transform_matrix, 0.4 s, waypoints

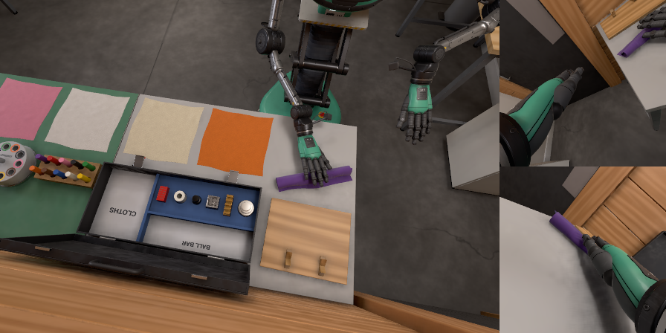R 671 -7 767, 49 14 -86, 79 36 50, 30, tips 55 103 75, 27 143 97, 5 153 102, -18 145 97, -40 123 85. L 483 262 901, 10 2 -100, -98 -19 -10, 30, tips 56 -104 75, 27 -143 97, 4 -153 102, -18 -145 97, -40 -123 85. Base. Camera 1038 -201 1687, -35 -4 -94, -16 99 1
right matrix: -0.379 0.787 0.487 0.671 0.923 0.359 0.138 -0.007 -0.067 0.502 -0.862 0.767; gripper: 0.030; thumb: 0.055 0.103 0.075; index: 0.027 0.143 0.097; middle: 0.005 0.153 0.102; ring: -0.018 0.145 0.097; little: -0.040 0.123 0.085
left matrix: 0.188 -0.977 0.096 0.483 -0.982 -0.186 0.023 0.262 -0.005 -0.099 -0.995 0.901; gripper: 0.030; thumb: 0.056 -0.104 0.075; index: 0.027 -0.143 0.097; middle: 0.004 -0.153 0.102; ring: -0.018 -0.145 0.097; little: -0.040 -0.123 0.085
base: 0.000 0.000 0.000

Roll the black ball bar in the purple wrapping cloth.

right matrix: -0.343 0.794 0.502 0.649 0.937 0.328 0.121 -0.016 -0.069 0.511 -0.857 0.771; ring: -0.017 0.144 0.098
left matrix: 0.188 -0.977 0.097 0.482 -0.982 -0.186 0.023 0.262 -0.004 -0.099 -0.995 0.901; thumb: 0.056 -0.103 0.075; index: 0.026 -0.143 0.097; ring: -0.018 -0.144 0.098
